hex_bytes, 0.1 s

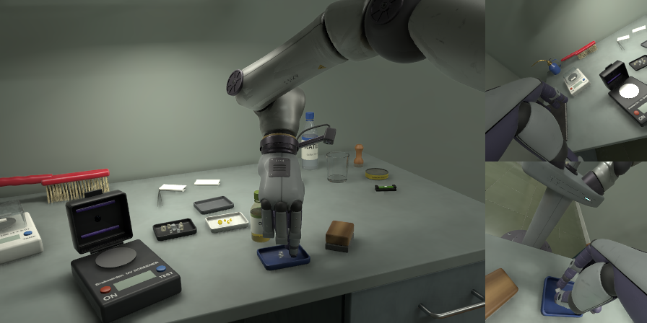R 63 332 614, 0 100 1, -12 1 -99, 0, tips 17 39 138, 23 60 139, 6 36 97, -11 30 86. L -298 105 382, 0 100 0, 56 0 -83, 106, tips 17 12 136, 28 -115 137, 6 -116 138, -18 -116 134. Camera 359, -1 29 96, 100 4 0

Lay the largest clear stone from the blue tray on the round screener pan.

79E81D78E7FF802839FFF800800800800800800800800800800800800800800800800800800000800800800800800800800800800800800800
